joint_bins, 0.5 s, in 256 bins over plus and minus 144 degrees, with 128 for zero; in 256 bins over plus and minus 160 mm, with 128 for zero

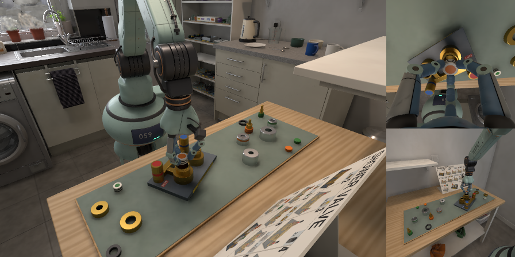R joints 2 20 103 1 49 112, 466 -19 104, -1 1 -100, -42 -91 0, 26, tips 0 -21 146, 18 10 146, -18 10 146. Torso joints 261. Base. Camera 901 -203 469, -77 39 -51, 46 89 -2

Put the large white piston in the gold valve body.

128 129 128 128 127 128 20 128 128 128 128 128 128 128 128 128 128 128 128 128
